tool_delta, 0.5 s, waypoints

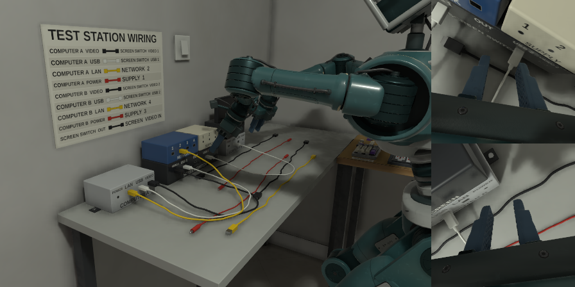R 168 327 1381, -29 88 37, 78 -1 63, 28. L 0 332 1124, -51 85 15, 26 -2 97, 35. Base. Camera 420, 0 27 96, 100 -1 0

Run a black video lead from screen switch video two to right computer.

R535606523470500555500 L502463501521502458500 B500500500
